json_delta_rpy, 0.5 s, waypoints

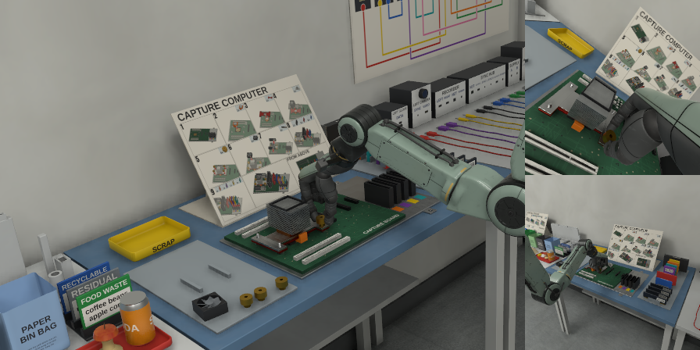R 639 79 851, 1 0 -100, 100 -7 1, 7, tips 15 37 149, 23 73 151, 8 54 85, -14 50 75. Base. Camera -389 1007 1493, 74 -56 -36, -63 -76 -11

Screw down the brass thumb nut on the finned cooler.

{"arm": {"position": {"x": -0.5, "y": -0.5, "z": 0.6}, "rotation": {"roll": 0.0, "pitch": 0.1, "yaw": -0.2}, "grip": 0.13, "thumb": {"thumb_x": 7.6, "thumb_y": -5.5, "thumb_z": 0.0}, "index": {"index_x": -3.2, "index_y": 5.3, "index_z": 0.0}, "middle": {"middle_x": 0.0, "middle_y": -0.1, "middle_z": -0.4}, "ring": {"ring_x": 0.0, "ring_y": 0.0, "ring_z": -0.8}}, "base": {"forward": -0.1, "left": 0.0, "turn_left": 0.0}}
